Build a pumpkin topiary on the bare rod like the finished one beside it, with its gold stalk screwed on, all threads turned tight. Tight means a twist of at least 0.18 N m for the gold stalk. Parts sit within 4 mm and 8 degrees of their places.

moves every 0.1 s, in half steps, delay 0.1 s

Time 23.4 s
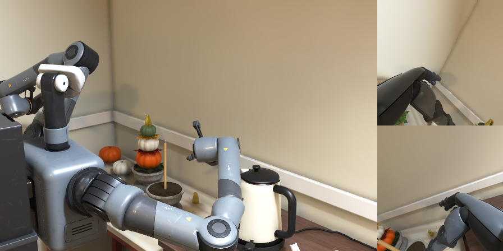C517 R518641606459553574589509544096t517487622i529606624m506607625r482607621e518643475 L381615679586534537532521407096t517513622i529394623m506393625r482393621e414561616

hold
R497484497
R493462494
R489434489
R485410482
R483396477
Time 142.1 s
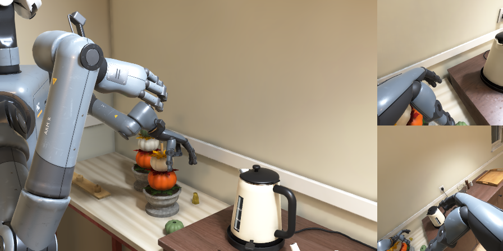C517 R472556484502553585599509492096t517487622i529606623m506607625r482607621e432611414 L497654607522594474423500437085t517504624i528403625m506402625r487460567e388598649

L488596464499508498500e497562475
L484598474499508498500e488556474
L478598487500506500500e483546477
L471590502500506500500
L470578511498506501500
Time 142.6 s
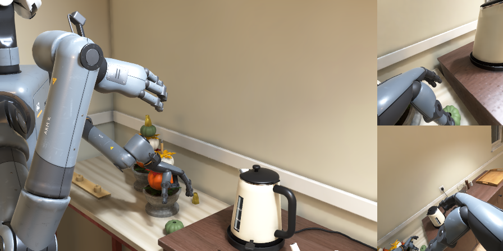C517 R472556484502553585599509492096t517487622i529606623m506607625r482607621e432611414 L492680602520594472418500442085t517504624i528403625m506402625r487460567e385612643

L476556515
L484532515499502498500
L493514509
hold
hold
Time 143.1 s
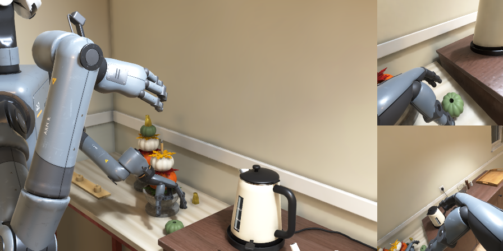C517 R472556484502553585599509492096t517487622i529606623m506607625r482607621e432611414 L489689604520594471417500444085t517504624i528403625m506402625r487460567e381614642

hold
hold
L504518492
L507538485501500502500
L509548479e518534478
L510550481
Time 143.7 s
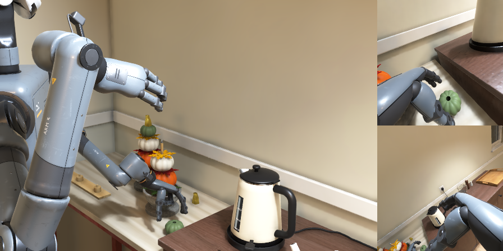C517 R472556484502553585599509492096t517487622i529606623m506607625r482607621e432611414 L490696602519594472417500444085t517504624i528403625m506402625r487460567e384619638

L510544486
L507536489
L504518494
hold
L500500500
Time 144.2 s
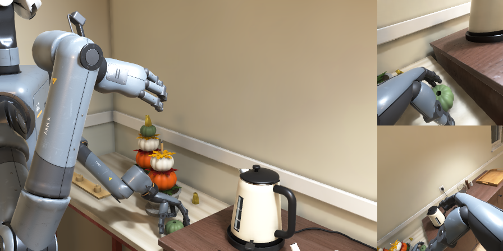C517 R472556484502553585599509492096t517487622i529606623m506607625r482607621e432611414 L492703599519594472417500444085t517504624i528403625m506402625r487460567e385625634

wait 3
Lt501498500i500505501m500505500
Lt502488502
Lt502488502i499505501m500505500
Lt501488501i499505501m500505500
Lt501491500i499505500
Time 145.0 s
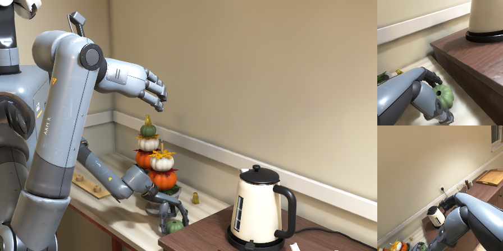C517 R472556484502553585599509492096t517487622i529606623m506607625r482607621e432611414 L491703599519594472417500444067t518492626i528409626m506408625r487460567e385625634

Li499505500m500504500
Lt501494500i499505500m500504500
Lt501492500i499505500
Li500505500
hold
hold
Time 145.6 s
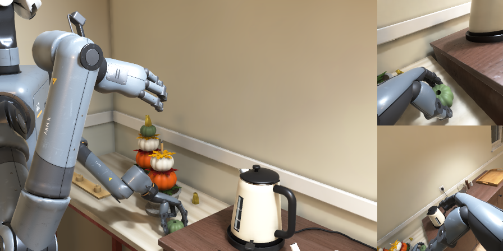C517 R472556484502553585599509492096t517487622i529606623m506607625r482607621e432611414 L491703599519594472417500444058t519487626i527413626m506412625r487460567e385625634

L500478500t500494500
L500452500
L498426501e499460532
L497410503e500448539
L498400505500498500500e499444537
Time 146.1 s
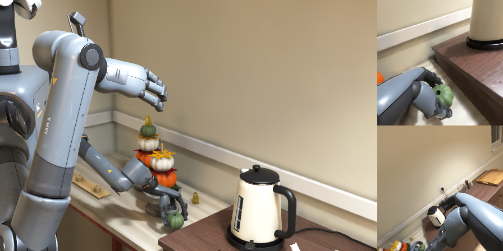C517 R472556484502553585599509492096t517487622i529606623m506607625r482607621e432611414 L491691599519594472417500444057t519486626i527414626m506412625r487460567e385617640

L496396508e498442535
L495396510e496434536
L493398515e496426534
L491398522500498500500e492416531
L487400528e491402527
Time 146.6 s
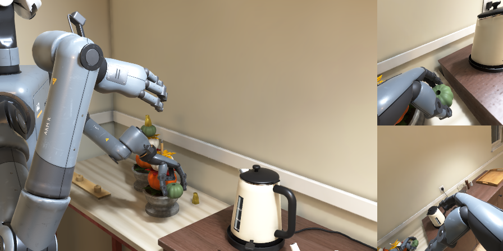C517 R472556484502553585599509492096t517487622i529606623m506607625r482607621e432611414 L490663603520594472418500443056t519486626i527414626m506412625r487460567e383598649

L485402533500498500500
L482408539
L483424534
L486442525e472432493
L488450524e455504493
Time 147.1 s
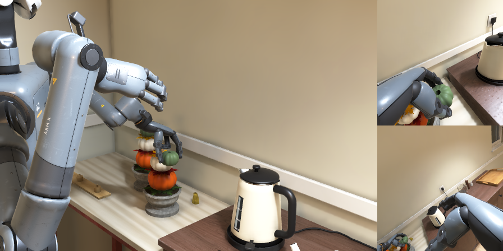C517 R472556484502553585599509492096t517487622i529606623m506607625r482607621e432611414 L485640612520594472419500442056t519486626i527414626m506413625r487460567e377569652

Re496500501 L485446540500498500500m500502500e440536493
L477438558e427546487
L467436572502498499500e424546479
L462440581
L460452586502498499500
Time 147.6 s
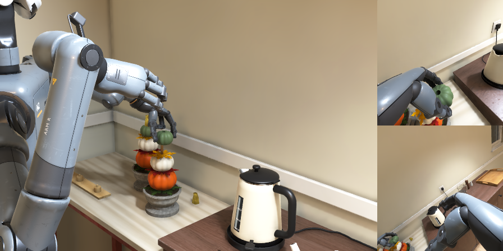C517 R472556484502553585599509492096t517487622i529606623m506607625r482607621e432611414 L478624626520594472419500441055t519486626i527414626m506413625r487460567e358580647

L459468590
L460486592501498502500
L462510587501498502500e467542476
L468524570500498500500
L479530546
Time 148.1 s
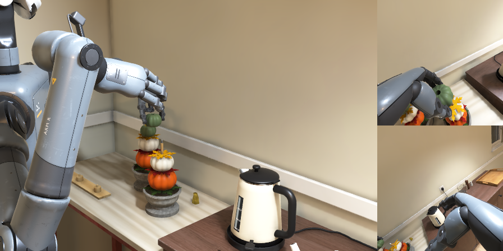C517 R472556484502553585599509492096t517487622i529606623m506607625r482607621e432611414 L467621649521594473420500439055t519486626i527415626m506413625r487460567e347589640

L488524524
L495514508
L501504502502498499500
hold
hold
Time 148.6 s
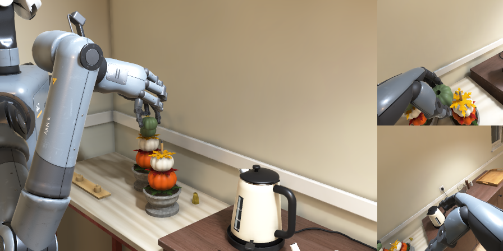C517 R472556484502553585599509492096t517487622i529606623m506607625r482607621e432611414 L465625654521594473421500439055t519486626i527415626m506413625r487460567e345590639

hold
L508498493
L526498479
L545498466
L559498459
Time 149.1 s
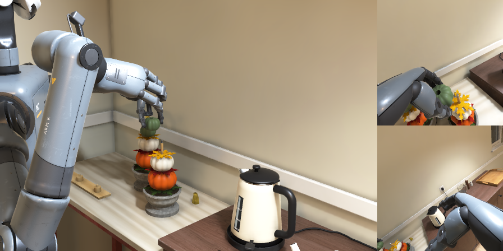C517 R472556484502553585599509492096t517487622i529606623m506607625r482607621e432611414 L470625650521594473421500439055t519486626i527415626m506413625r487460567e350589642

L554506462
L532518477
L511528489500500500500
L501530497
L500534500
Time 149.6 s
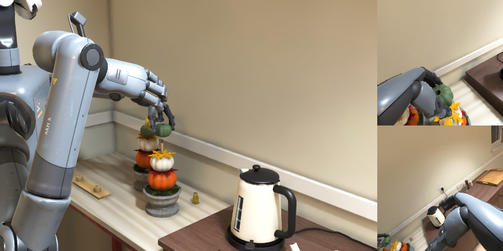C517 R472556484502553585599509492096t517487622i529606623m506607625r482607621e432611414 L478630644521594474421500439055t519485626i527415626m506413625r487460567e357588646

L500540500
L500546500
L500552500
L500550500m500502500
L499540503
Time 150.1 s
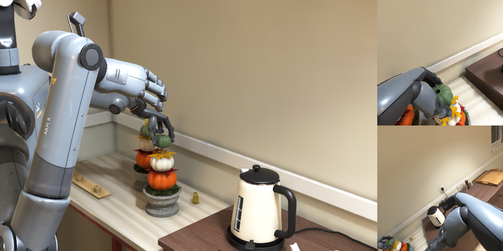C517 R472556483502553585599509492096t517487622i529606623m506607625r482607621e432611414 L478641644521594473421500439054t519485626i527416626m506414625r487460567e357591645

L499526503i500502500
L501512502i500503500
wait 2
Lt500496500i500502500
Lt500499500i500501500
Lt500501500i500499500m500499500
Lt500501500i500498500m500498500
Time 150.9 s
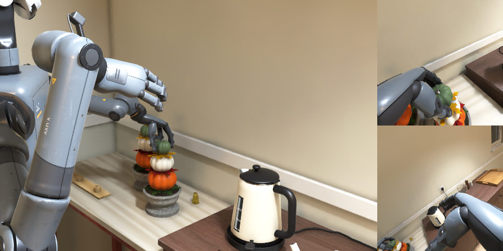C517 R472556484502553585599509492096t517487622i529606623m506607625r482607621e432611414 L478646644521594474421500439054t519487626i527417626m506415625r487460567e358593645

Lt500502500i500498500m500497500
Lt500502501i500497500m500497500
Lt500504501i500496501m500496500
hold
Lt500501500
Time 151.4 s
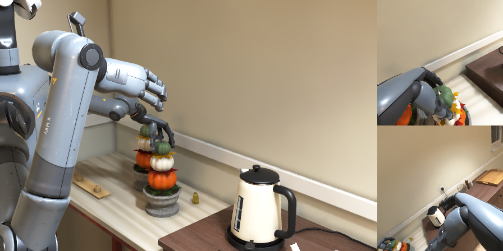C517 R472556484502553585599509492096t517487622i529606623m506607625r482607621e432611414 L478646644521594474421500439064t519492627i527411627m506410625r487460567e358593645

Lt500504499i500497499m500496500
L499496498t499508499i501494499m500492500
L498480501t498509498i501493498
L494460507t499507498
L482448520t499505498i500497499
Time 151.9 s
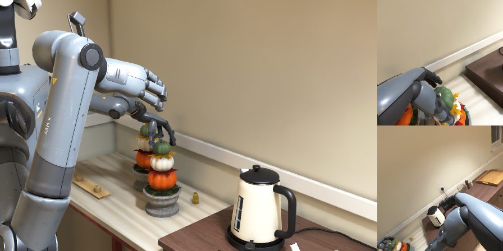C517 R472556484502553585599509492096t517487622i529606623m506607625r482607621e432611414 L478641645521594474421500439080t517500625i528405625m506402625r487460567e357592645

L470444535
L466436547500490500500e470480490
L474430550500478500500t500501500i500499500
L511432528500466500500t500501500
L554436501500456500500
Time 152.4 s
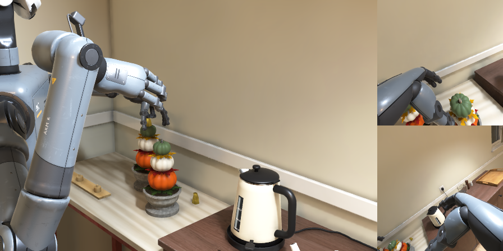C517 R471556484502553585599509492096t517487622i529606623m506607625r482607621e432611414 L473624655525594477431500427085t517504624i528402625m506402625r487460567e352588644

L586450485499452503500e603438547
L594464482501454502500e615406540
L574478492502464499500
L549488501501476497500
L537492503499482498500
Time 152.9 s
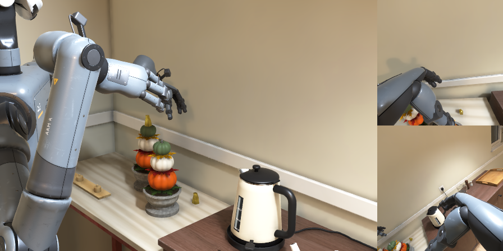C517 R472556483502553585599509492096t517487622i529606623m506607625r482607621e432611414 L493615653531594487461500408085t517504624i528402625m506402625r487460567e377568652

L536492506500482500500
L537494512500480500500e570364459
L536494516500480500500e574368440
L532496511500484500500e564412448
L517498506
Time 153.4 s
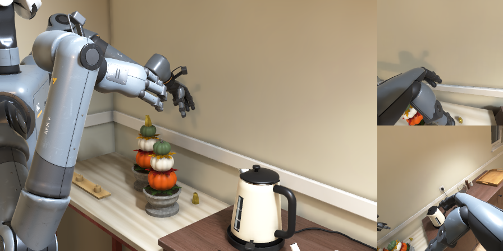C517 R472556483502553585599509492096t517487622i529606623m506607625r482607621e432611414 L503613656533594492478500402085t517504624i528402625m506402625r487460567e395537641

L503500503
hold
hold
hold
L499496503502498499500
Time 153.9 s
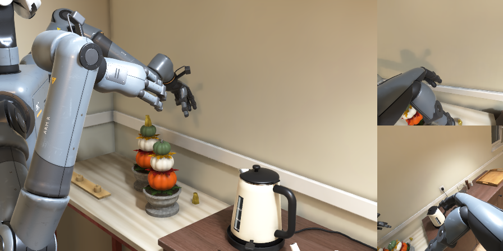C517 R472556484502553585599509492096t517487622i529606623m506607625r482607621e432611414 L503613657534594492479499402085t517504624i528402625m506402625r487460567e396537640

L496492517502494499500
L490490531501490497500
L485486546500486496500e483508506
L479484557500482496500e479510508
L475484565499480496500e477516513
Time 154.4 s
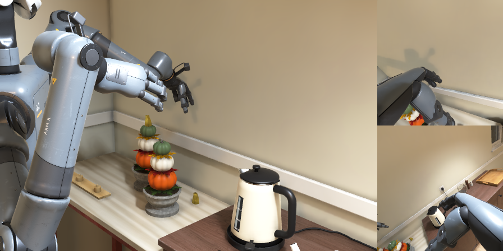C517 R472556484502553585599509492096t517487622i529606623m506607625r482607621e432611414 L500610666537593497489501401085t517504624i528402625m506402625r487460567e393539642

L470488569499478496500e475524518
L465494571497474497500
L463504567495472498500e479536519
L464514563494472500500e484542519
L465526554490474502500e490546519
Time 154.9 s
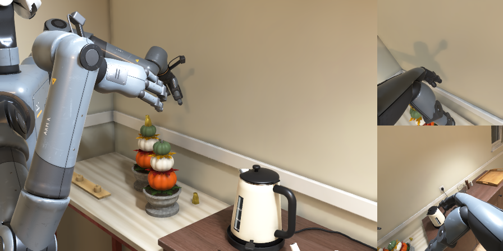C517 R472556484502553585599509492096t517487622i529606623m506607625r482607621e432611414 L491610685539592502513496401085t517504624i528402625m506402625r487460567e387548647

L471536543489476504500e497552520
L482544526487478505500e508560521
L490554512486480509500e517558517
L501556497487484511500e528556513
L514554482488490513500e540550509
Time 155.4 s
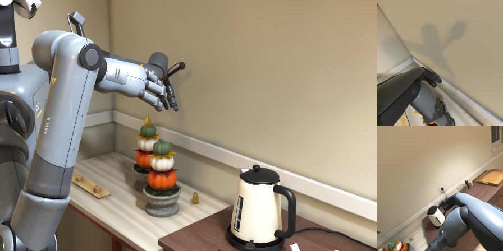C517 R472556484502553585599509492096t517487622i529606623m506607625r482607621e432611414 L487623691533594497533485407085t517504624i528402625m506402625r487460567e390562652

L525554469489494515500e549550505
L536544459490496514500e558538500
L541536450493500515500e564532495
Re498500501 L543522445497502516500e565524491
L543512445500504517500e564516489
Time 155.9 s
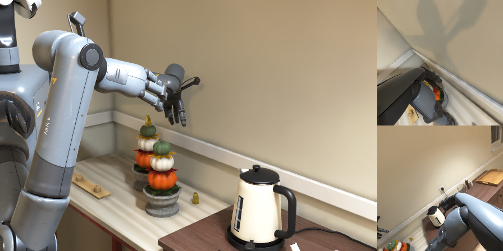C517 R472556484502553585599509492096t517487622i529606623m506607625r482607621e432611414 L496634679519598490537483409085t517504624i528402625m506402625r487460567e405572652

L545502444502506516500e565508484
L544494447506508515500e561500481
Re498500501 L540488453507508512500e554494480
L536484459508506510500e549492482
L530480465508504510500e542492480
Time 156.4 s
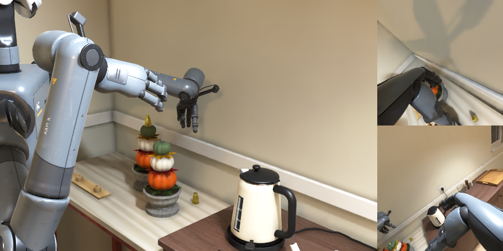C517 R472556484502553585599509492096t517487622i529606623m506607625r482607621e431611414 L507632666505600494533493406085t517504624i528402625m506402625r487460567e421572646

L525480471507504508500e534492483
L519482478507504506500e525490486
L515486484506504504500e519488489
L507490491
hold
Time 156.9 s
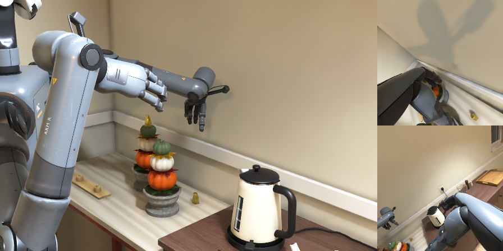C517 R472556484502553585599509492096t517487622i529606623m506607625r482607621e432611414 L511628661500600500531500405085t517504624i528402625m506402625r487460567e428570643

hold
hold
hold
L500524500m500501500
L500550500t500494500i500505500m500506500
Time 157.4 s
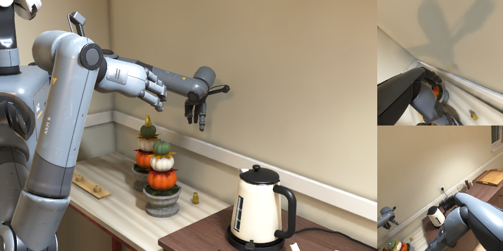C517 R472556484502553585599509492096t517487622i529606623m506607625r482607621e432611414 L512630660500600500531500405085t517504624i528402625m506402625r487460567e428571643

L500574500t500489500i499511500m500511500
L500588500t500489500i499510500m500512500
L498596501t500490500i499510500m500512500
L498594501t500490500i499510500m500505500
L498594501i500504500m500505500e516538485
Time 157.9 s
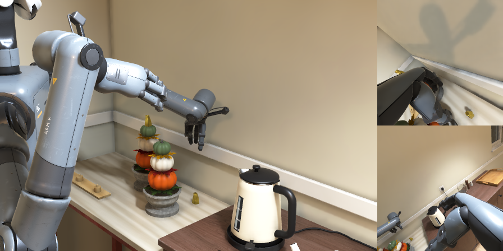C517 R472556484502553585599509492096t517487622i529606623m506607625r482607621e432611414 L512653661500600500531500405054t517489624i527418625m506418625r487460567e431581641

L499594498t500498500i500504500m500504500e516540481
L500594500502500499500t500498500e515544477
L498596501i500503499m500502499e518548474
L498594501t500500499i500501500
L500586500t500499500
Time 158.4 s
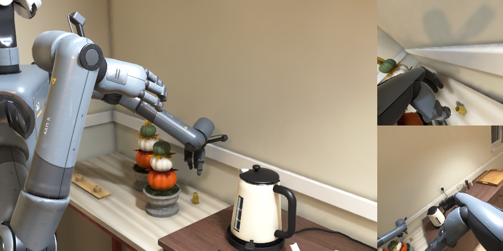C517 R472556484502553585599509492096t517487622i529606623m506607625r482607621e432611414 L512679661500600500531500405046t517485624i526422625m506422624r487460567e436593634

L500568500m500499500
L499546498
L497524499
hold
hold
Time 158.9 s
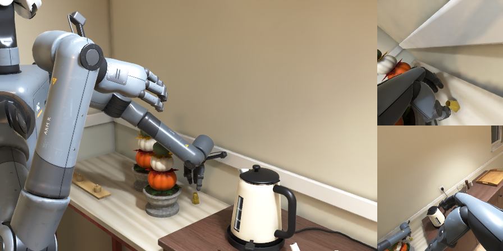C517 R472556484502553585599509492096t517487622i529606623m506607625r482607621e432611414 L512690660500600500531500405046t517484624i526422625m506422624r487460567e438600629

hold
hold
L501520497
L502542495
L502556493
L502558495
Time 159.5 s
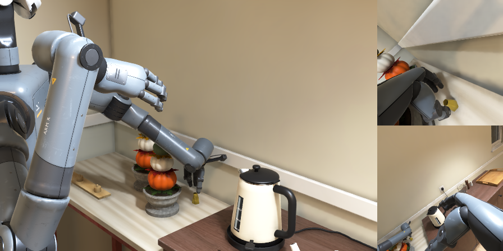C517 R472556484502553585599509492096t517487622i529606623m506607625r482607621e432611414 L512696660500600500531500405046t517484624i526422625m506422624r487460567e440606623

L501550497
L500538500
L500520500
L500506500
hold
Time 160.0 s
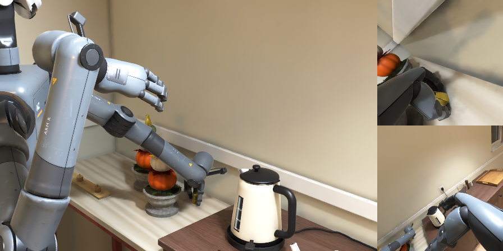C517 R472556483502553585599509492096t517487622i529606623m506607625r482607621e432611414 L512706659500600500531500405046t517484624i526422625m506422624r487460567e444613611

hold
hold
hold
L497500499t499494500i499507500m500505501
L497500497t499489500i499513500m500510501
Lt500488499i499514499m500512500
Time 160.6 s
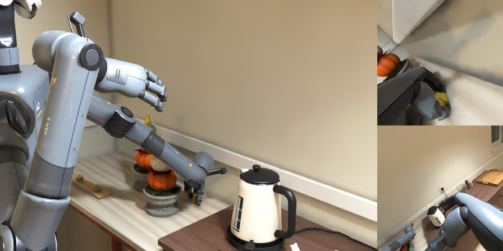C517 R472556483502553585599509492096t517487622i529606623m506607625r482607621e432611414 L512706659500600500531500405039t517481624i526426625m506424625r487460567e443613613

Lt500489499i499508499m500512499
Lt500496500i500505500m500506500
Lt500501500i500502500m500499500
Lt501497499i500505499m500500499r500500499
Lt502490497i500506498m500503498r500500497
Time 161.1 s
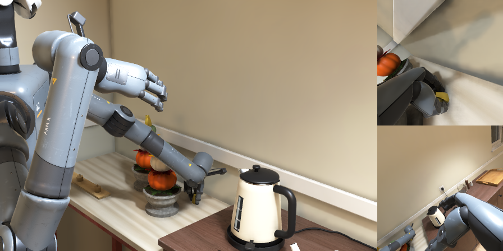C517 R472556484502553585599509492096t517487622i529606623m506607625r482607621e432611414 L512706659500600500531500405022t516474624i525435625m506435625r487460567e443613613

Lt502487497i499507498m500505498
Lr500500497
Lt502488497i499509498m500505499r500500497
Li499509497r500500497
L500498500t501490497m500503499r500500497
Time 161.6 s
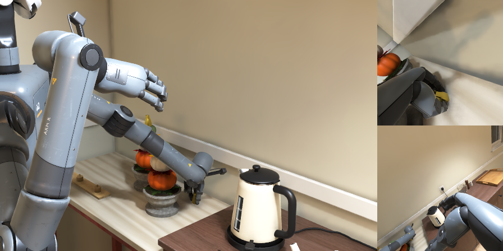C517 R472556484502553585599509492096t517487622i529606623m506607625r482607621e432611414 L512706659500600500531500405019t517472623i525436625m506438624r487460562e443613613

L504480494t501492498i499507498m500502499r500500497
L510458488500502500500t501491498e492460552
L522440473500508500500r500499498e496452551
L529430457498510501500t502489498e500452539
L520414463498512501500t502491498r500499499e486444548
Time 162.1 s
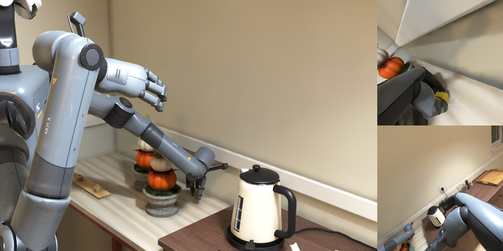C517 R472556484502553585599509492096t517487622i529606623m506607625r482607621e432611414 L515697655500600500527500404019t516473623i525436625m506438624r487459558e442603623

L502400478498512501500t502490498r500499499e472436562
L485394493498512501500t501488497i499508498m500503499r500499499e461432566
L475394501500512500500t501487497i499509498m500504499r500499499e457432561
L470396505500512500500e452432554
L468398506498512501500i499509497e449436547
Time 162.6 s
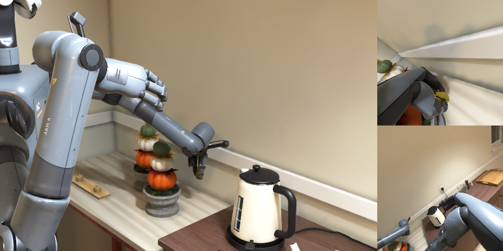C517 R472556484502553585599509492096t517487622i529606623m506607625r482607621e432611414 L513669650501600501516500401019t516472623i525436625m506438624r486457556e431585640

L462400508499512503500t502488497e443436541
L459400509499512503500
L452404509498512501500
L446408510498512501500
L439410508499512503500
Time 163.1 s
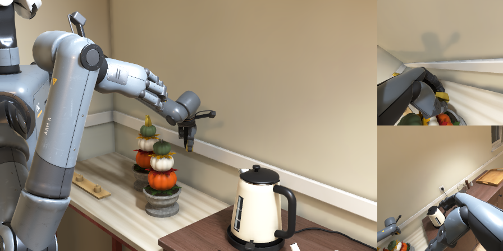C517 R472556484502553585599509492096t517487622i529606623m506607625r482607621e432611414 L501643652501600500504500400019t516472623i525436625m506438624r486457556e414569649

L435416503499512503500
L426428496500512500500
L415446489500512500500
L412482477499512503500
L420514470499510503500
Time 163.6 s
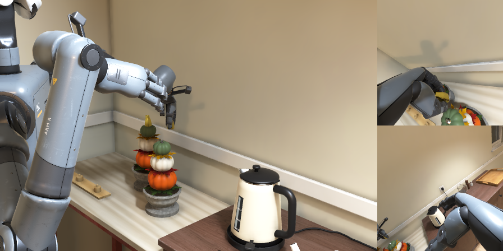C517 R472556484502553585599509492096t517487622i529606623m506607625r482607621e432611414 L481624651501600500493501400019t516472623i525436625m506438624r486457556e391554650

L443530472498508501500
L467528480t502489498i499508498m500503499
L488518490498502501500t502491498i499507498m500502499
hold
L500500500t502491498
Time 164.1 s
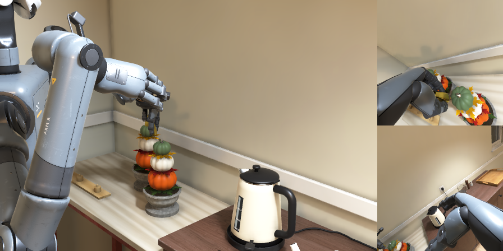C517 R472556484502553585599509492096t517487622i529606623m506607625r482607621e432611414 L470630645501600500487500401019t517473624i525436625m506438624r486457556e385551649

hold
hold
L512500498
L524500495
L530502495
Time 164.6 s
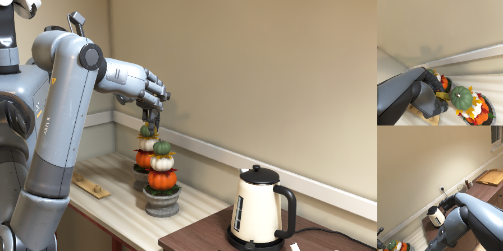C517 R472556484502553585599509492096t517487622i529606623m506607625r482607621e432611414 L472630645500600499487499401019t517473624i525436625m506438624r486457556e387553650

L533504496
L526508496
L516512496
L507512497
L502512499
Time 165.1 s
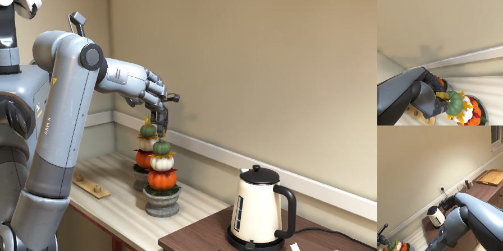C517 R472556484502553585599509492096t517487622i529606623m506607625r482607621e432611414 L478632644500600499487499401019t517473624i525436625m506438624r486457556e393557651

hold
hold
L500500500
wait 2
L500502500
L500504500
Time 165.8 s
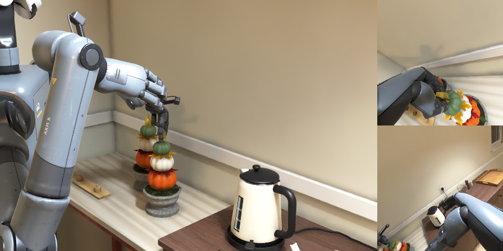C517 R472556484502553585599509492096t517487622i529606623m506607625r482607621e432611414 L479634644500600499487499401019t517473624i525436625m506438624r486457556e394557651

L500506500
L500506500
L500506500
L500508500
L499508498
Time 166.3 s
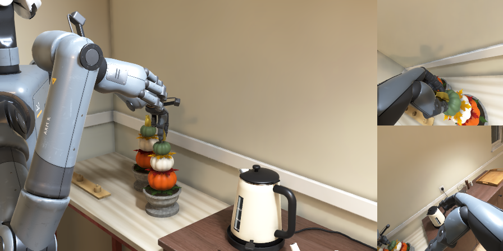C517 R472556484502553585599509492096t517487622i529606623m506607625r482607621e432611414 L479635644501600499487500401019t517473624i525436625m506438624r486457556e394558651

Lt501489497i499508498m500503499
L499502498
L499504498
L499504498t501492498i499508498m500502499
L499506498500504500500
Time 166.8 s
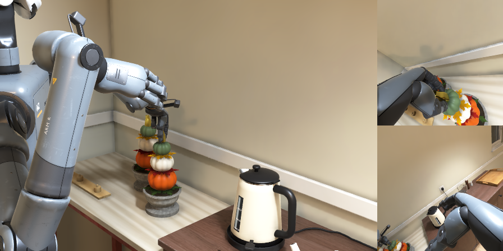C517 R472556484502553585599509492096t517487622i529606623m506607625r482607621e432611414 L478636644500600499488499401019t516472623i525435625m506438624r486457556e394558651

L501506497500522500500t501490498m500503499
L502508499500546500500t501489497i499509497m500504499
L500508500498574501500t502488497i499510497
L500506500498594501500
L501506497498602501500i499509498
